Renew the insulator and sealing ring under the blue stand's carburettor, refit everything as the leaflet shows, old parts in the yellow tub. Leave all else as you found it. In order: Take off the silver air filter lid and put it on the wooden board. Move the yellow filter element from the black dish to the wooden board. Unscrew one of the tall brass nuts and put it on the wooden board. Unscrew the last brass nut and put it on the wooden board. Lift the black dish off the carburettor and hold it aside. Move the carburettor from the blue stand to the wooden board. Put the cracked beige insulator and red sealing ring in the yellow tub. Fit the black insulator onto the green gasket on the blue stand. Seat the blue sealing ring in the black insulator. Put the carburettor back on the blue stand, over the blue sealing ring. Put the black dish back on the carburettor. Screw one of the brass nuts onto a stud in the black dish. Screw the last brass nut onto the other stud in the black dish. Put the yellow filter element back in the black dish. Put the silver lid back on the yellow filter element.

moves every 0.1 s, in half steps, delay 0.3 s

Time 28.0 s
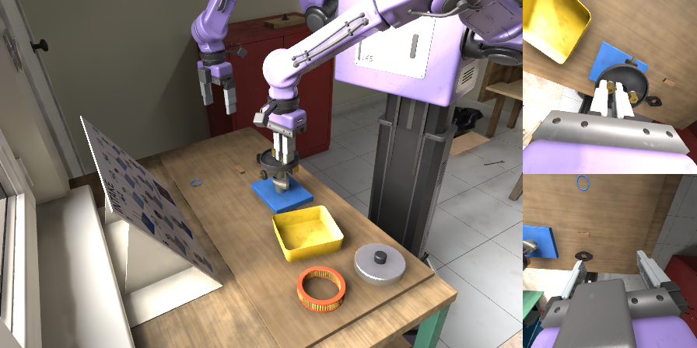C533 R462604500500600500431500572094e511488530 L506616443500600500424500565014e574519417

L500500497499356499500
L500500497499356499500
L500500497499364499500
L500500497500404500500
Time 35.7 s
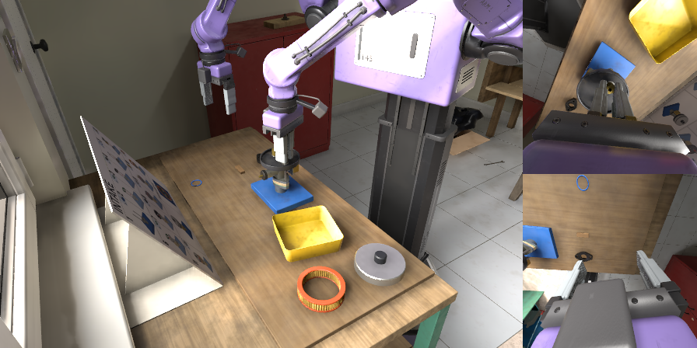C533 R462604500500600500431500572094e511488530 L506616443500600500438500422014e573514425

hold
L500498500500526500500
L500498500500572500500e501506490
L500500500500614500500
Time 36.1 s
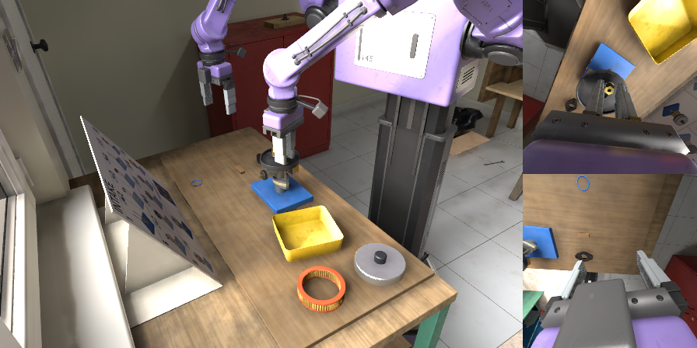C533 R462604499500600500431500572094e511488530 L506616442500600500438500422023e573514425

L500500500499638501500
L500500500499646501500
L500500500500648500500
L500500500500648500500e503516477
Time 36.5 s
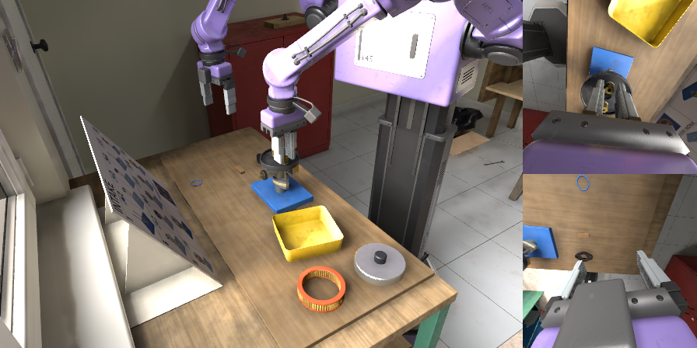C533 R462604499500600500431500572094e511488530 L506616442500600500410500456023e573515423

L500500500500646500500
L500500500500646500500
L500500500500646500500
L500500500500648500500
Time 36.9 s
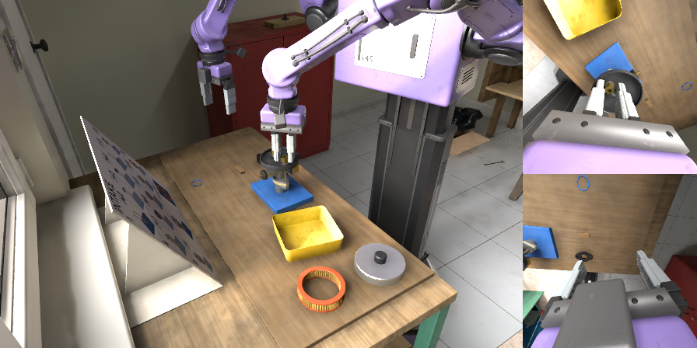C533 R462604499500600500431500572094e511488530 L505615442500600500409500540023e574518418

L501500499500648500500e503512486
L500500500500648500500
L500500500500646500500
L500500500500646500500
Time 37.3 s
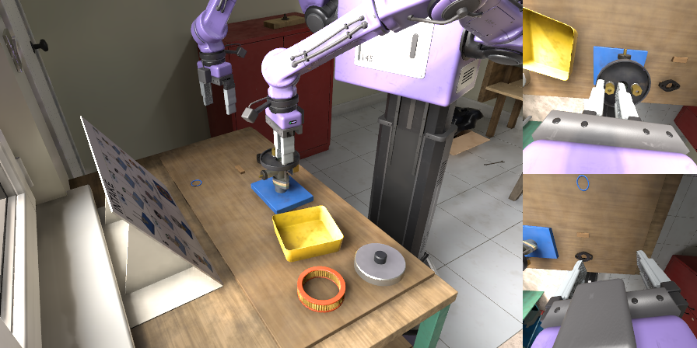C533 R462604499500600500431500572094e511488530 L505615442500600500472500596023e574521415

L500500500501646501500
L501500499500646500500e503508492
L500500500500648500500
L500500500500648500500
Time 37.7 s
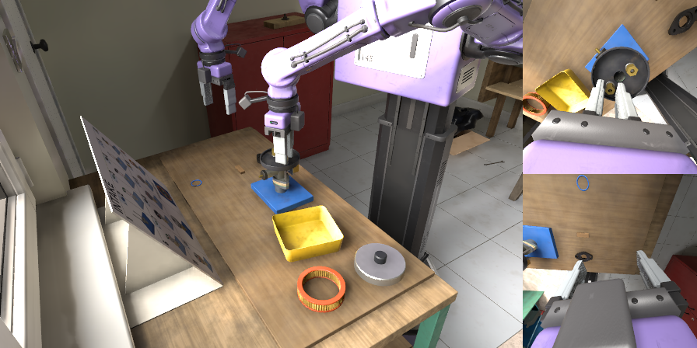C533 R462604500500600500431500572094e511488530 L505615442500600500555500583023e575523413

L501500501500648500500
L500500500500646500500
L500500500500646500500e501504496
L500500500500646500500
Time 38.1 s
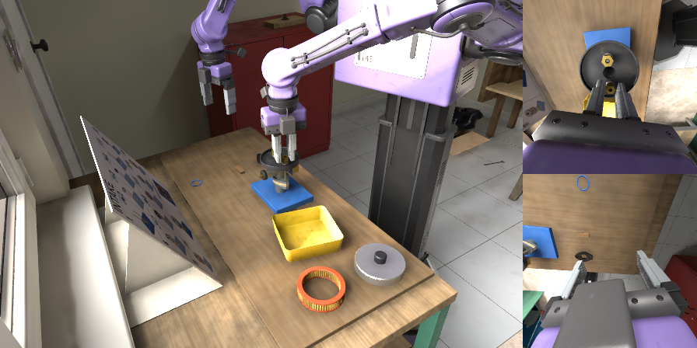C533 R462604500500600500431500572094e511488530 L506616442500600500599500511023e575525411

L500500500500648500500
L500500500500622500500
L500500500500574500500
L500500500500532500477
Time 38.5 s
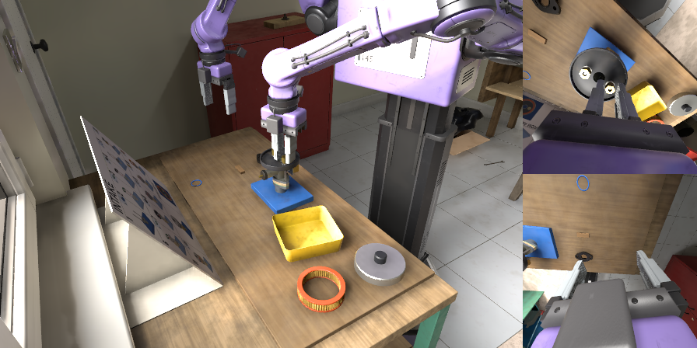C533 R462604499500600500431500572094e511488530 L506616442500600500572500431023e575526410

hold
hold
hold
L500500500499472499500
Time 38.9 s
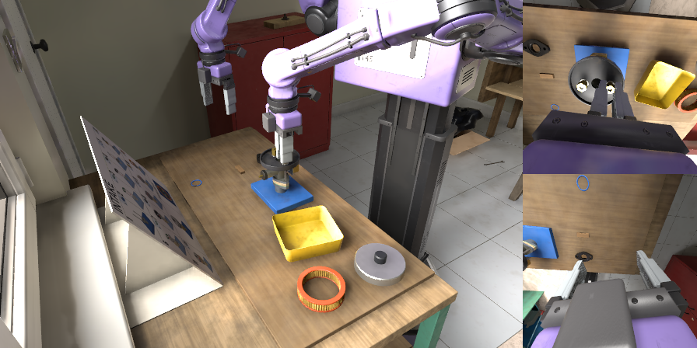C533 R462604499500600500431500572094e511488530 L505616442500600500536500407014e575528409

L500500500499426499500
L500500500500384500500e499490507
L500500500500362500500
L500500500500356500500
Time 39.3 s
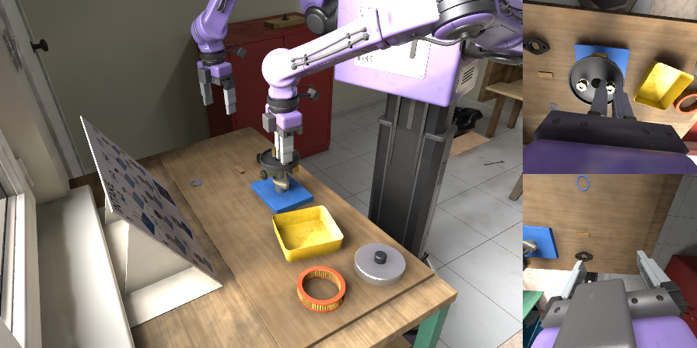C533 R462604499500600500431500572094e511488530 L505616442500600500543500410014e575528409

L500500500500354500500
L500500500500354500500e500490508
L499500501500354500500
L499500501500352500500
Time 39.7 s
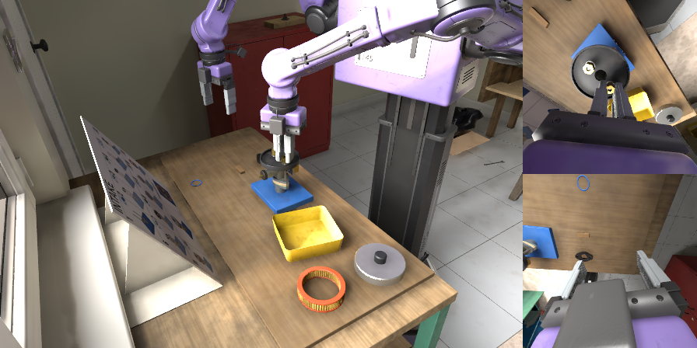C533 R462604499500600500431500572094e511488530 L506616442500600500595500468014e575526410

L499500501500352500500
L499500501500352500500e497486511
L499500501500354500500
L497500500500354500500
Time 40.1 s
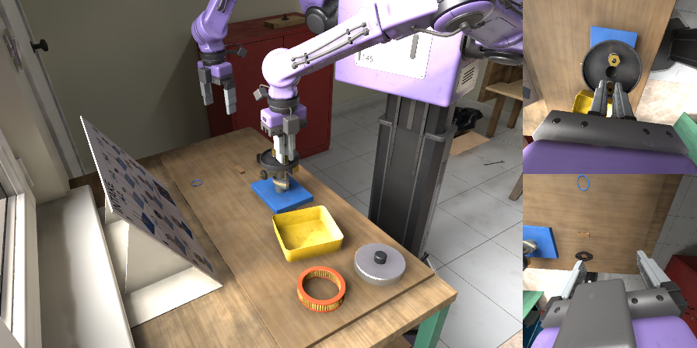C533 R462604499500600500431500572094e511488530 L506616442500600500585500552014e575525411

L497500500500354500500
L497500500499352501500e497484517
L497498500499352501500
L497500500500352500500
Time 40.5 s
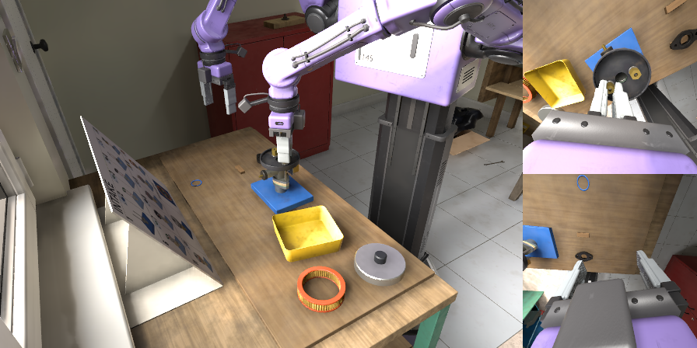C533 R462604499500600500431500572094e511488530 L506616442500600500516500599014e575523413

L497500500500354500500e497482523
L497500497500354500500
L497500497500354500500
L497500497500352500500
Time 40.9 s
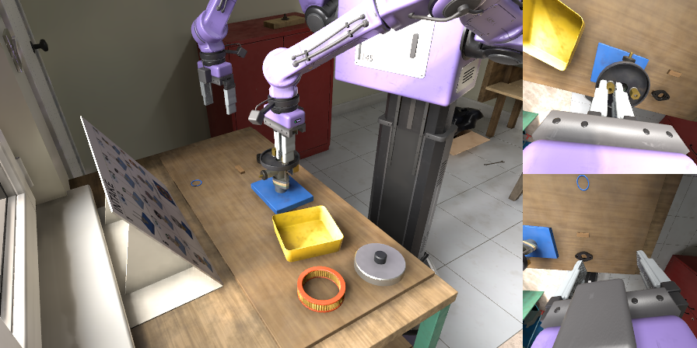C533 R462604500500600500431500572094e511488530 L506615443500600500434500575014e574520415

L499498499499352499500
L499500499499352499500e494480534
L500500497499352499500
L500500497500378500500
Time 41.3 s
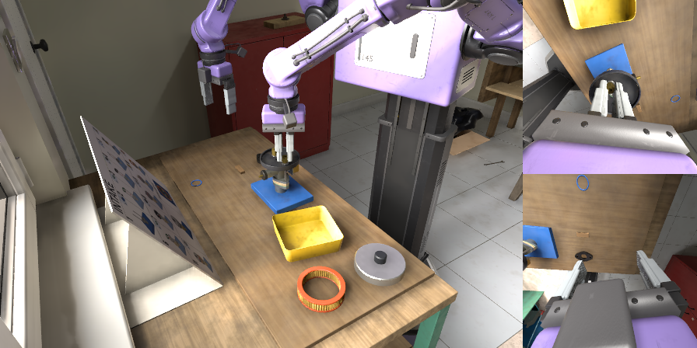C533 R462604500500600500431500572094e511488530 L506615443500600501400500498014e574517419

L500500497500426500500
hold
L500500497500492500500
hold
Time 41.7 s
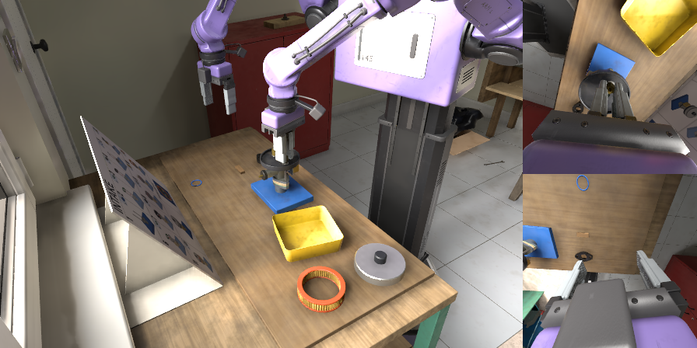C533 R462604500500600500431500572094e511488530 L506615443500600500432500427014e573514424

hold
L501500499499500499514
L501500499499500499509
hold
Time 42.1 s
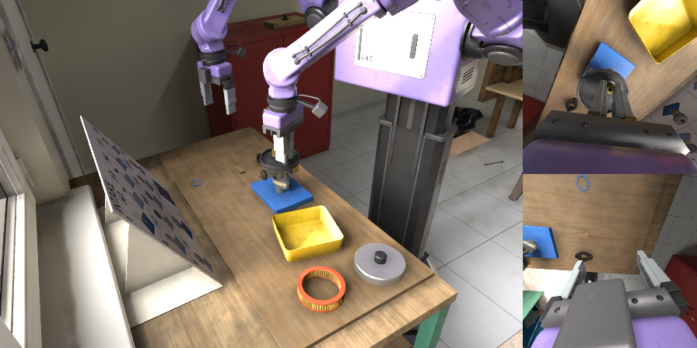C533 R462604500500600500431500572094e511488530 L506615443500600500438500422014e573514425

hold
L500498500500510500500
L500500500500550500500
L500500500501596501500e503510480
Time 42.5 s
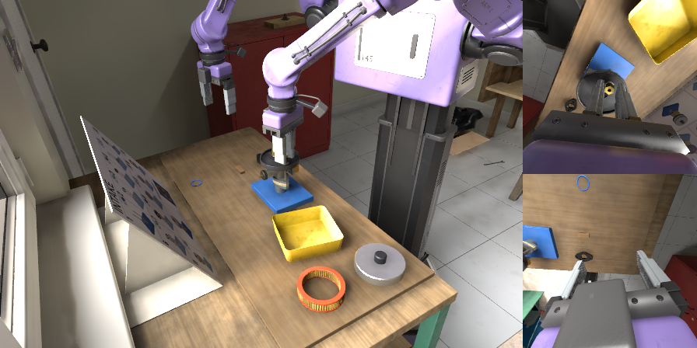C533 R462604499500600500431500572094e511488530 L506615442500600500438500422023e573514425

L500500500501628501500
L500500500500642500500
L500500500500646500500
L500500500500648500500
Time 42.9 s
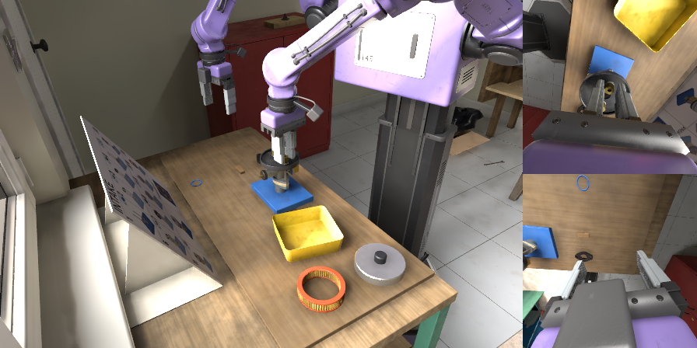C533 R462604499500600500431500572094e511488530 L506615442500600500415500447023e573515423

L500500500500646500500e504516479
L500500500500646500500
L500500500500646500500
L500498500500648500500
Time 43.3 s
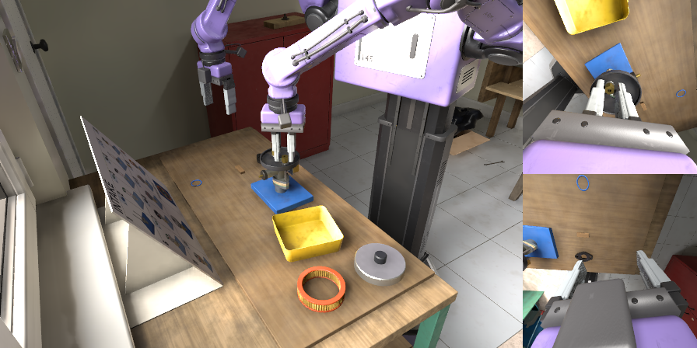C533 R462604499500600500431500572094e511488530 L506615442500600500405500530023e574518418

L500500500500648500500e501514484
L500500500500648500500
L500500500500646500500
L501500501500646500500
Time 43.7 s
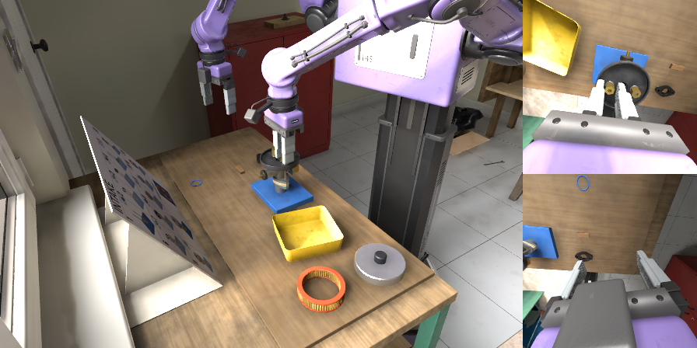C533 R462604500500600500431500572094e511488530 L505615442500600500462500592023e574521415

L500500500500646500500e504508490
L501500499500648500500
L500500500500648500500
L500500500500648500500
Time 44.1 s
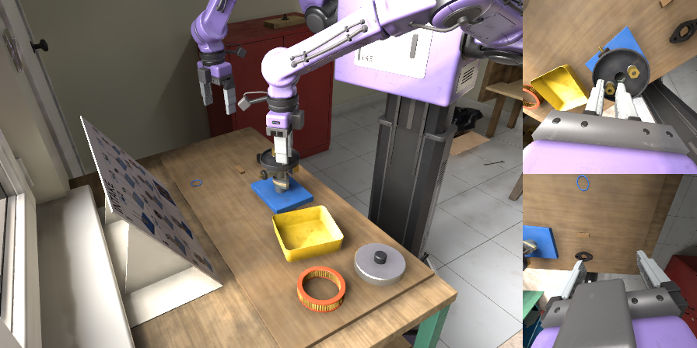C533 R462604499500600500431500572094e511488530 L506615442500600500546500589023e575523413

L500500500500646500500e501508493
L500500500501646499500
L500500500501646499500
L500500500500646500500
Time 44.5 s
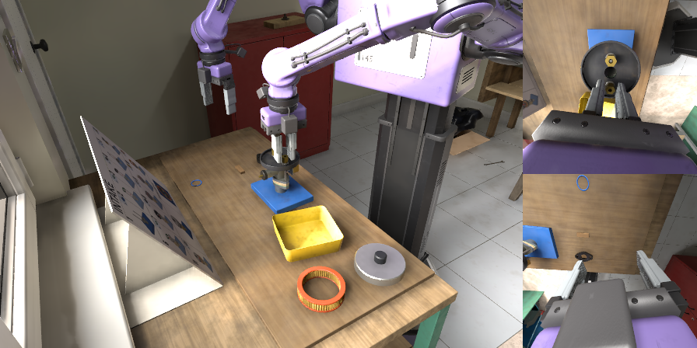C533 R462604499500600500431500572094e511488530 L506615442500600500598500521023e575525411

L501500499500648500500e501504496
L503500500500640500500
L501500501500600500500
L500500500500552500477
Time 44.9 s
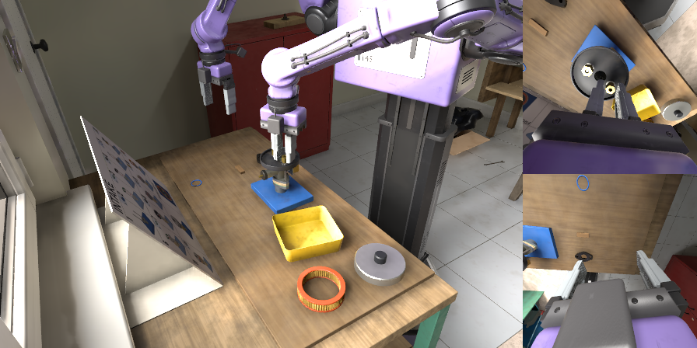C533 R462604499500600500431500572094e511488530 L505615442500600500580500439023e575527409

hold
hold
hold
L500500500500492500500
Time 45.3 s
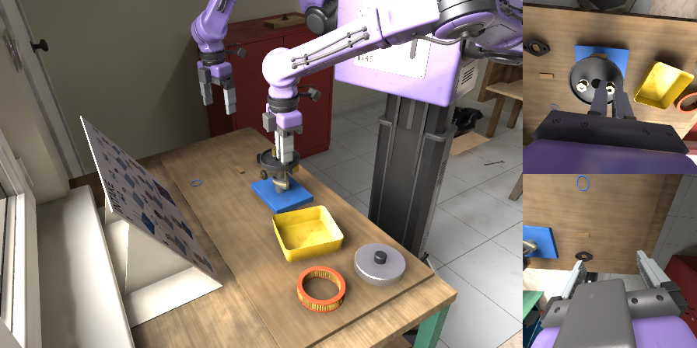C533 R462604499500600500431500572094e511488530 L506615442500600500536500407014e575527409

L500500500500452500500
L500500500500404500500
L500500500500370500500
L500500500500356500500e497490508
L500500500500354500500
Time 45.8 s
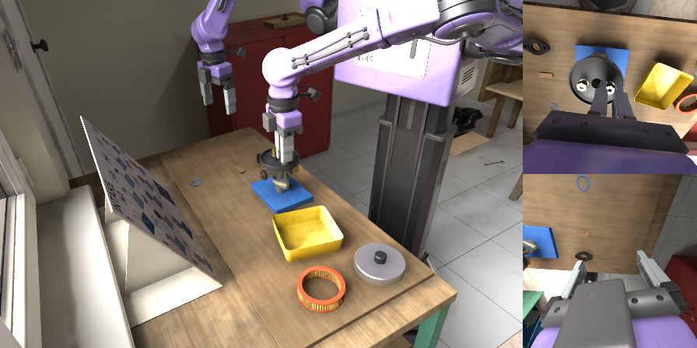C533 R462604500500600500431500572094e511488530 L506615442500600500543500410014e575527409

L500500500500354500500
L500500500500354500500
L500500500500352500500e497488511
L500500500500352500500
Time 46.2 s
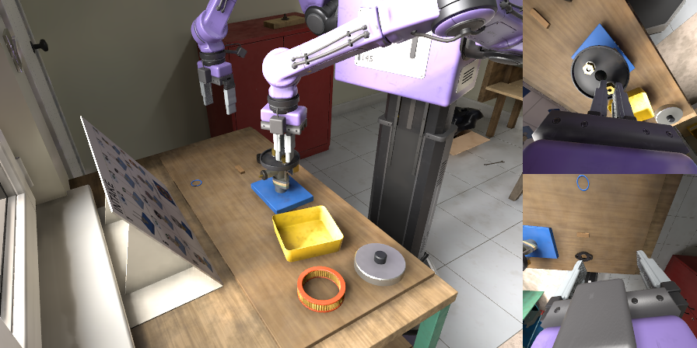C533 R462604499500600500431500572094e511488530 L506615442500600500595500468014e575526410

L499500499500352500500
L499500499500354500500
L499500499500354500500e499488513
L499500499500354500500
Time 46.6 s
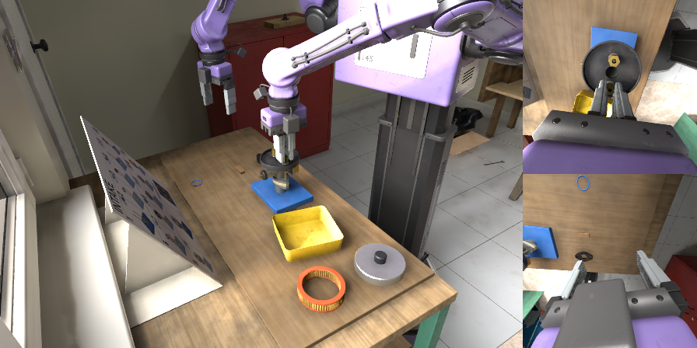C533 R462604499500600500431500572094e511488530 L506615442500600500585500552014e575524411

L499500499500352500500
L499500499500352500500
L499500499500352500500e497482517
L499500499500354500500
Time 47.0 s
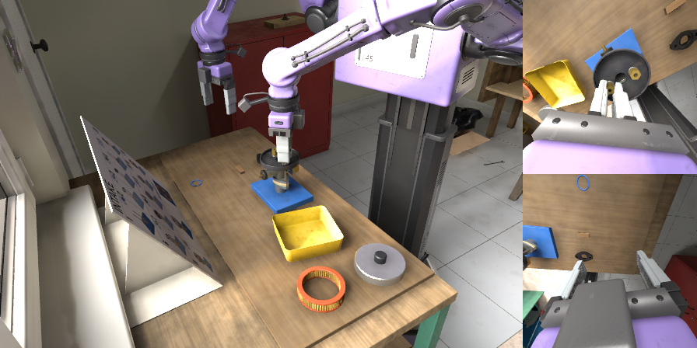C533 R462604500500600500431500572094e511488530 L506615442500600500516500599014e575523413

L499500499500354500500
L499500499500354500500
L499500499500352500500e497480525
L499500499500352500500
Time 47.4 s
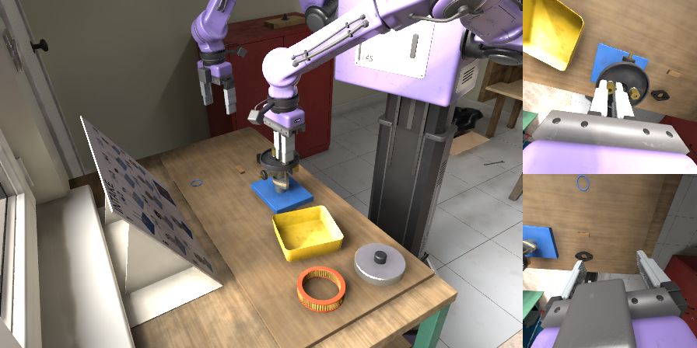C533 R462604499500600500431500572094e511488530 L506615442500600500434500575014e574520415

L499500499499352499500
L499500499499354499500
L499500499499362499500
L499500499500402500500
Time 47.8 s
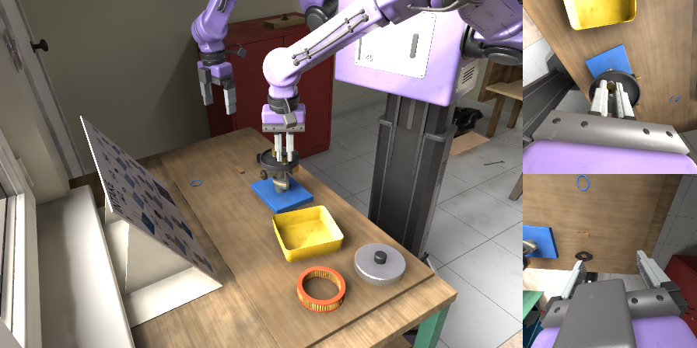C533 R462604499500600500431500572094e511488530 L506615442500600501400500498014e574517419

L499500499500448500500
L499500499500482500500
hold
hold
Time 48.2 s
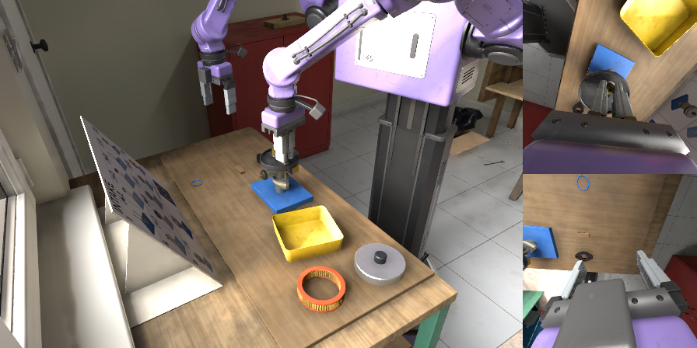C533 R462604500500600500431500572094e511488530 L506615442500600500431500427014e573515423

hold
L499500499500502500514
L499500499500502500509
L500500500
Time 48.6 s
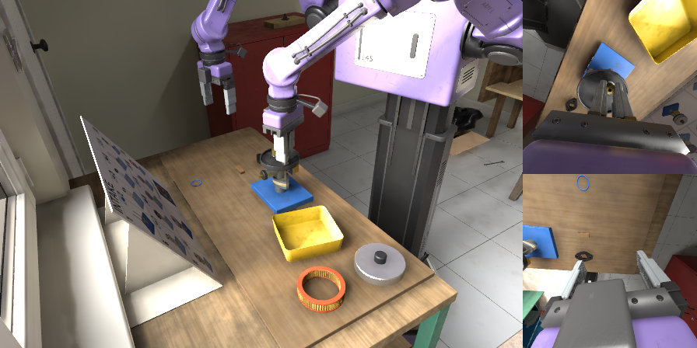C533 R462604500500600500431500572094e511488530 L506615442500600500438500422014e573514424

hold
L501498501500526500500e501498501
L501498501500572500500
L500500500500614500500
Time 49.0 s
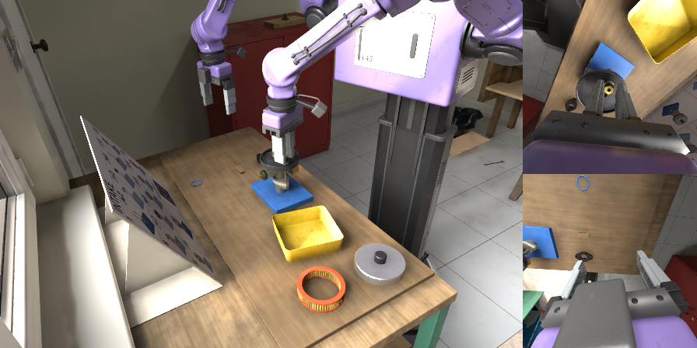C533 R462604499500600500431500572094e511488530 L505615442500600500437500422023e573514424

L500500500500638500500
L501502499500646500500
L500500500500648500500e503516477
L500500500500648500500
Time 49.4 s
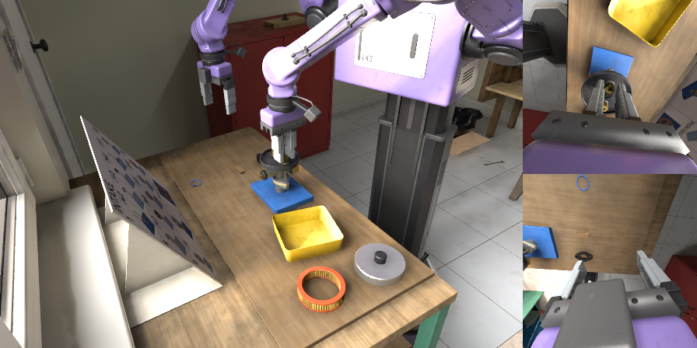C533 R462604500500600500431500572094e511488530 L506615442500600500410500456023e574515422

L500500500500646500500
L500500500500646500500
L500500500500646500500e504512484
L500500500500646500500
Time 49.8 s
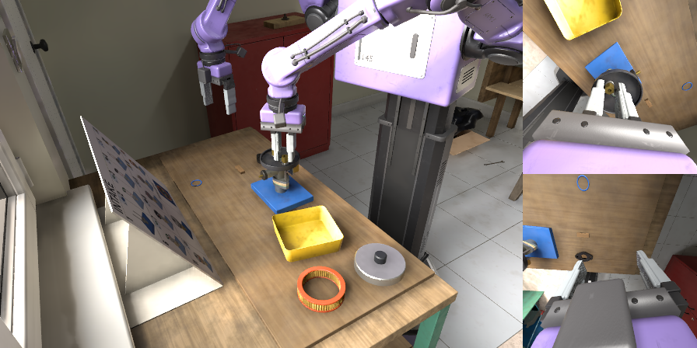C533 R462604499500600500431500572094e511488530 L506615442501600500409500541023e574518418

L500500500500648500500
L500500500500648500500
L500500500501648501500e504510487
L501500499500646500500
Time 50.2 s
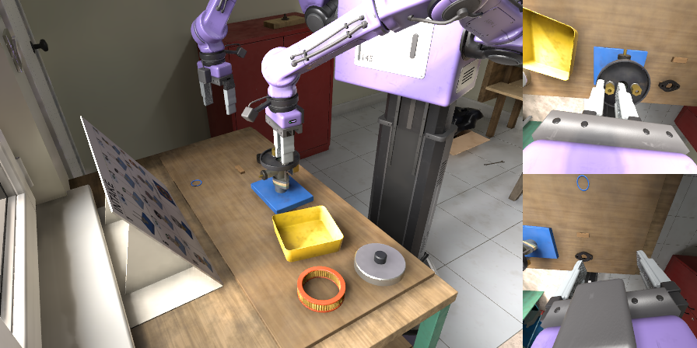C533 R462604499500600500431500572094e511488530 L505615442500600500472500596023e574521415

L501500499500646500500
L501500501500646500500
L500500500500646500500
L500500500500648500500
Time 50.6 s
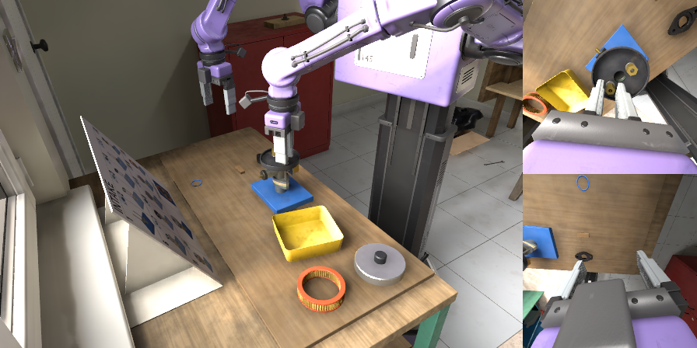C533 R462604499500600500431500572094e511488530 L506615442500600500556500583023e575523412

L500500500500648500500e500506494
L500500500500648500500
L500500500500646500500
L500500500499646499500
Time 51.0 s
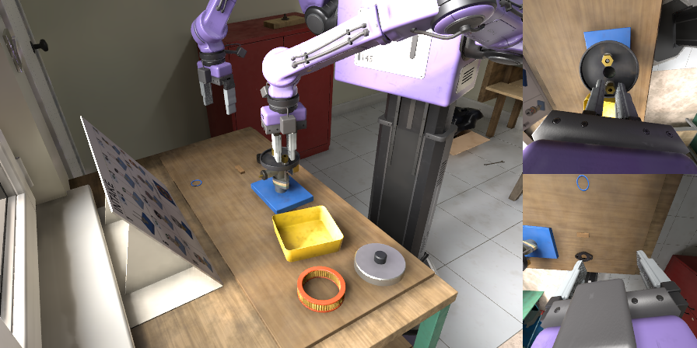C533 R462604499500600500431500572094e511488530 L506615442500600500599500511023e575526410

L500500500499646499500
L500500500500622500500
L500500500500574500500
L500500500500532500477
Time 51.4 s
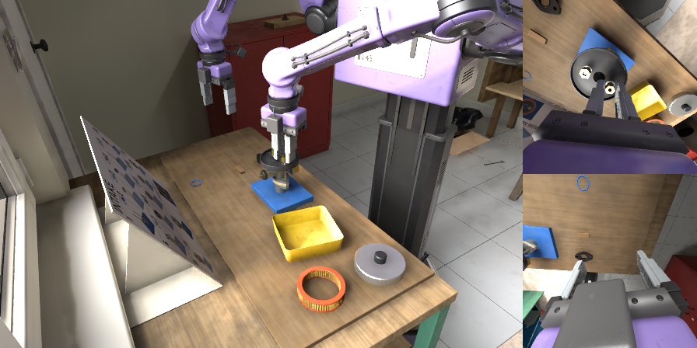C533 R462604499500600500431500572094e511488530 L506615442500600500572500431023e575527409

hold
hold
hold
L500498500500474500500
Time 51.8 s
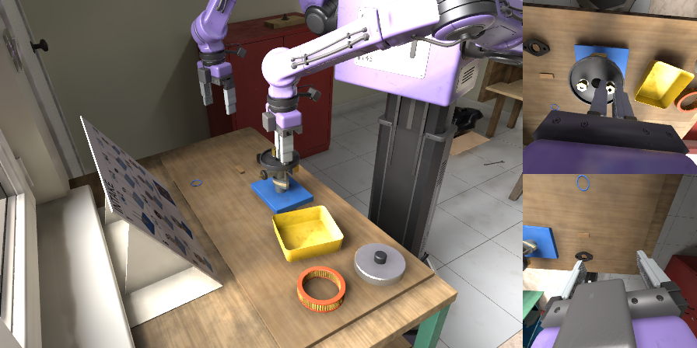C533 R462604499500600500431500572094e511488530 L505615442500600500536500407015e575528408

L500498500500428500500e499492507
L500498500500386500500
L500498500500364500500
L500498500500356500500
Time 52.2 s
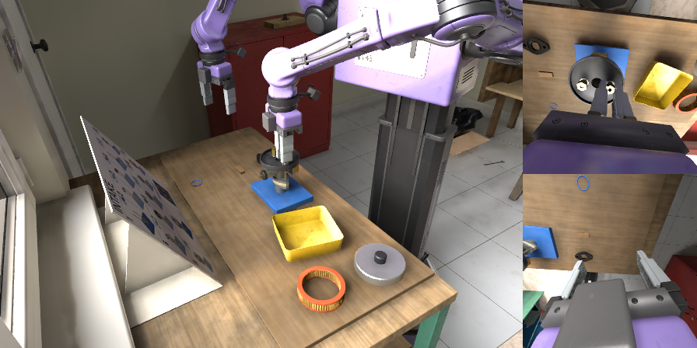C533 R462604499500600500431500572094e511488530 L505615442500600500543500410014e575528408

L500498500500354500500e500488508
L500498500500354500500
L499498501500354500500
L499498501500354500500
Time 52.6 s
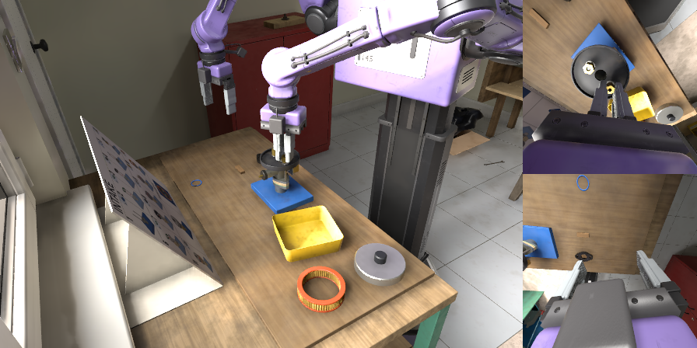C533 R462604499500600500431500572094e511488530 L506615442500600500594500467014e575527409

L499496501500354500500e500488508
L499496501500356500500
L499496501499356501500
L497496500499354501500e500484511
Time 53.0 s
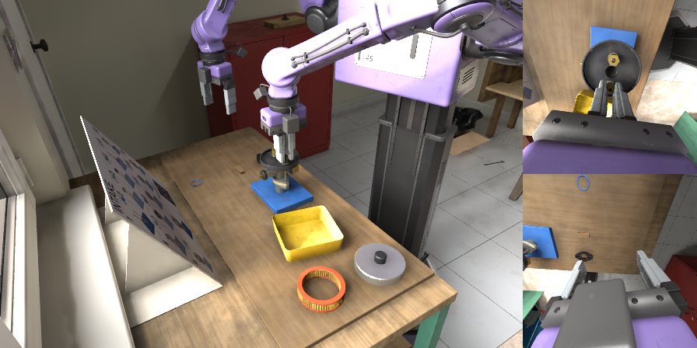C533 R462604499500600500431500572094e511488530 L506615442500600500586500551014e575525411

L497496500499354501500
L497496500499354501500
L497496500499354501500e499484516
L497496500499354501500
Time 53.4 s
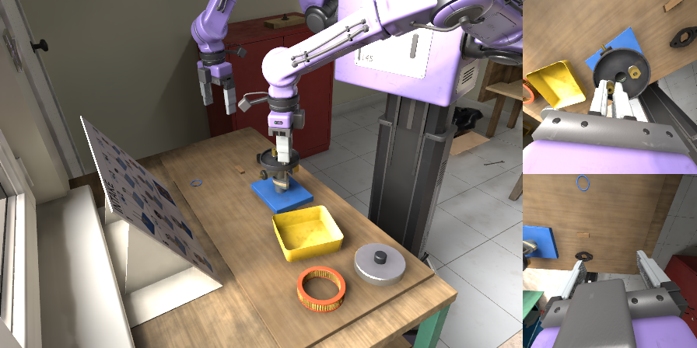C533 R462604499500600500431500572094e511488530 L506615442500600500518500598014e575523412

L499496499499354501500e499480521
L499496499500354500500
L499494499500354500500
L499494499500354500500e497478525
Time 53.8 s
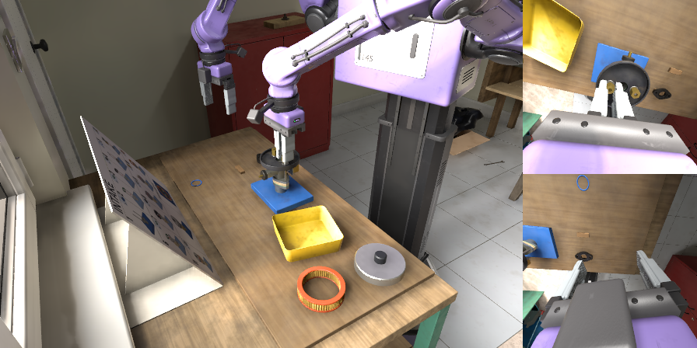C533 R462604499500600500431500572094e511488530 L506615443500600500437500577014e574521415

L499494499499354501500
L499494499497354500500
L500494497499354499500
L500498497500380500500
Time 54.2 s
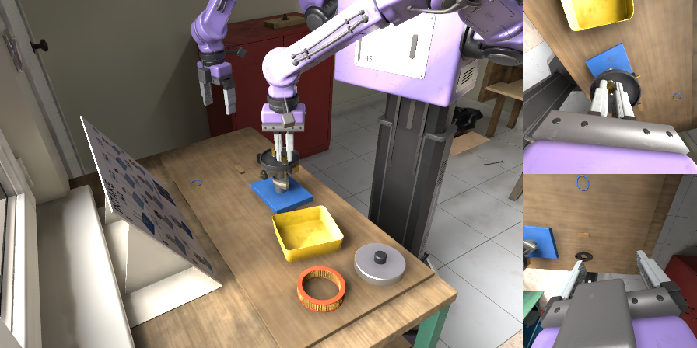C533 R462604499500600500431500572094e511488530 L506615443500600501400500502014e574518418

L500500500500426500500
hold
hold
hold
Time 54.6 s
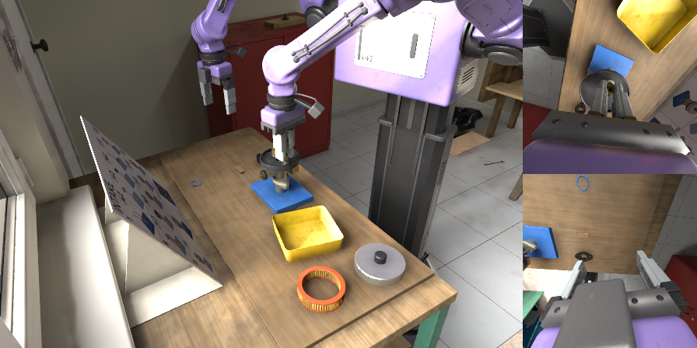C533 R462604500500600500431500572094e511488530 L505614442500600500428500430014e574515422

hold
L501480499
L501462499500502500500
L503446497500508500500
L510446496500518500500
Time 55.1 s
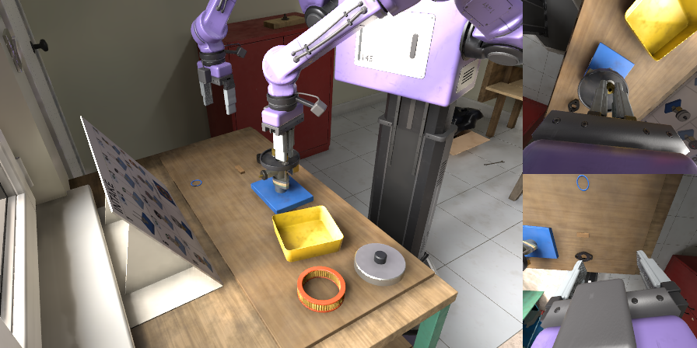C533 R462604499500600500431500572094e511488530 L505614442500600500434500425014e574514423

L518464490500536500500e525478489
L528488483500554500500e525488477
L540514477501578499500e524498465
L545530472501594499500
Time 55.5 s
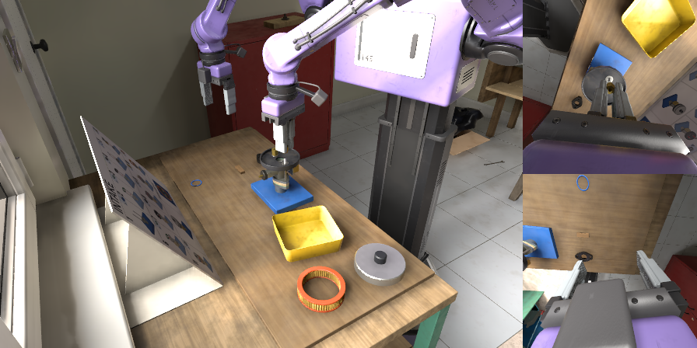C533 R462604499500600500431500572094e511488530 L506607442500600500431500428014e577511423

L551540469500606500500
L554544469500610500500
L556544469500612500500
L555544467499610499500
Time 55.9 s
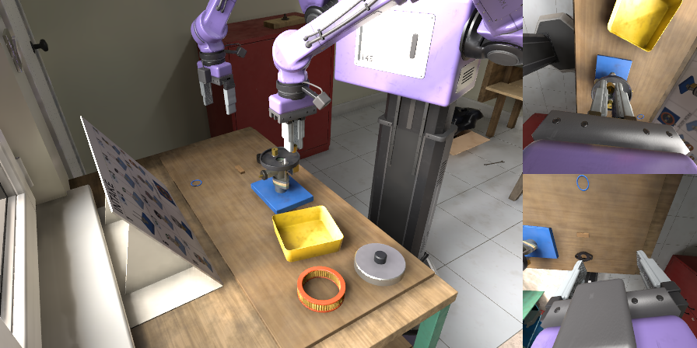C533 R462604500500600500431500572094e511488530 L512607439500600500408500461014e581509417

L555544467500610500500e528514460
L554544469500610500500
L554544469500612500500
L554544469500612500500
